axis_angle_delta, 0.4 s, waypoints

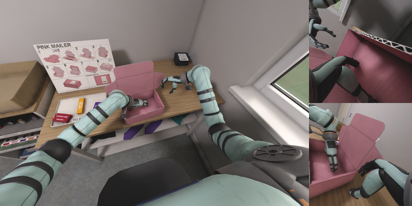R 519 -228 920, 0 33 -94, 78 59 20, 47, tips 12 10 104, 18 69 105, 4 69 105. L 507 -46 809, 25 1 -97, -11 99 -2, 81, tips 11 17 100, 17 -95 101, 4 -95 102. Base. Camera 125 -22 1369, 56 -19 -80, -28 -96 3

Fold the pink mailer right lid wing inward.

right position: 0.1 -1.5 0.5; rotation: 0.39 0.48 -0.78 17.6; gripper: 4.7; thumb: 0.0 0.0 0.0; index: 0.0 0.0 0.0; middle: 0.0 0.0 0.0
left position: 0.0 0.1 -1.2; rotation: 0.77 0.63 -0.04 0.7; thumb: 0.9 -0.7 0.3; index: 0.3 0.4 0.2; middle: 0.0 0.0 0.2
base: 0.0 0.0 0.0
